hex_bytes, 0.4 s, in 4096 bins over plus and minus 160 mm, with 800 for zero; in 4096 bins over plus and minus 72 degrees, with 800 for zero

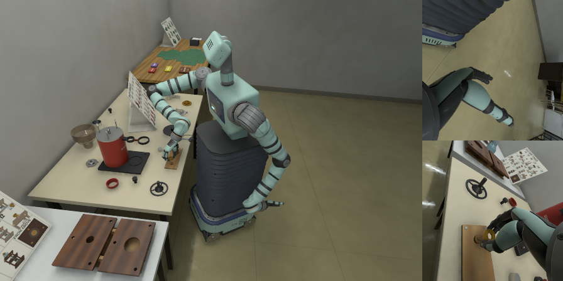R -181 862 921, 0 100 0, -74 0 -67, 23, tips 13 20 104, 18 55 105, 3 56 105. L 447 1050 778, 100 -6 -4, -8 -81 -58, 81, tips 13 10 103, 18 -89 104, 3 -90 105. Base. Camera 1633, 3 62 79, 100 -5 0

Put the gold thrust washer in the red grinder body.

5DC93F48D8057F8828E648058237F48047EB800800800800800800800800800800000800800800800800800800800800800800800
